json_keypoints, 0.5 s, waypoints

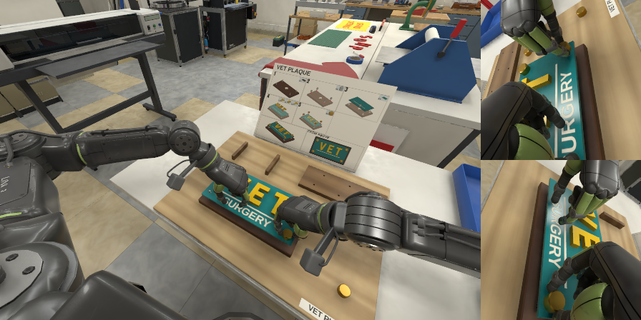R 338 15 73, 1 1 -100, 49 87 1, 5, tips 4 32 124, 26 59 126, 6 44 69, -10 42 62, -21 41 56. L 364 174 71, 1 0 -100, -19 98 0, 19, tips 15 -23 124, 15 -72 125, 6 -43 74, -10 -40 66, -21 -39 59. Base. Camera 94 33 530, 65 29 -70, 40 -92 0
{"right": {"points": [337.4, 14.2, 192.6, 332.3, 4.1, 72.5, 344.2, 25.6, 72.7], "thumb": [3.8, 32.2, 124.4], "index": [25.6, 59.1, 125.7], "middle": [6.3, 44.5, 68.8], "ring": [-9.9, 41.8, 62.0], "little": [-21.2, 40.7, 55.7]}, "left": {"points": [363.0, 174.2, 191.2, 360.7, 193.5, 71.2, 368.2, 155.0, 71.3], "thumb": [15.3, -23.2, 124.1], "index": [15.1, -71.6, 125.0], "middle": [6.5, -43.2, 74.4], "ring": [-9.7, -40.2, 65.8], "little": [-21.3, -39.4, 59.3]}, "base": [0.0, 0.0, 0.000]}

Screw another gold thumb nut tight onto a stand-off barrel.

{"right": {"points": [338.1, 14.4, 192.0, 334.0, 6.2, 71.9, 343.8, 23.6, 72.1], "thumb": [16.4, 34.0, 122.6], "index": [16.0, 56.9, 124.0], "middle": [6.2, 44.4, 68.4], "ring": [-10.0, 41.7, 61.6], "little": [-21.2, 40.7, 55.2]}, "left": {"points": [361.8, 176.1, 177.1, 358.2, 196.2, 57.2, 365.7, 157.1, 57.0], "thumb": [15.1, -21.5, 124.9], "index": [15.8, -69.5, 125.0], "middle": [6.4, -43.2, 74.5], "ring": [-9.7, -40.3, 65.6], "little": [-21.0, -39.3, 59.4]}}
